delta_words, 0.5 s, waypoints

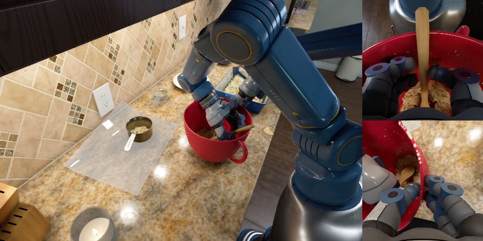R 195 433 582, -51 86 -7, 54 38 75, 1, tips 0 -13 116, 15 11 120, -15 11 120. L 174 461 472, 63 62 -46, -59 0 -81, 17, tips 0 20 108, 15 -19 110, -15 -19 109. Camera 1491, 1 66 75, 100 -1 0

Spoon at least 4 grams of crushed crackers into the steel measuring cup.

R right 0 tipaway 0 close 1t500506497i499496498m499497499 L left 6 down 3 away 3 tipnear 1 cw 5 tipleft 3 close 1t500500500i500499500m500500500
